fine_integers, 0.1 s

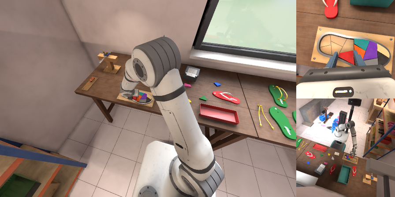R 452 431 43, 46 11 -88, 24 -97 1, 50. Base. Camera -5 171 685, 58 17 -80, 28 -96 0
45233,43089,4301,-29737,-3705,-7414,4968,0,0,0

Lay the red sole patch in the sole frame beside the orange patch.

45240,43095,4278,-29734,-3705,-7413,6668,15,-2,-3
